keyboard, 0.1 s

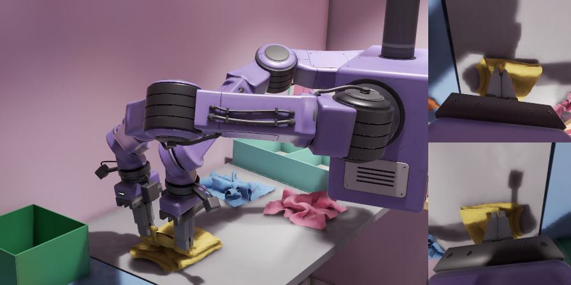R -51 571 1173, 3 99 17, -59 15 -79, 4. L -138 572 1239, 16 98 7, 60 -15 79, 5. Base. Camera 625, 1 29 96, 100 -2 0

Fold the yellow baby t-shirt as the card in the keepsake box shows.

R> x4 L> f1 x5
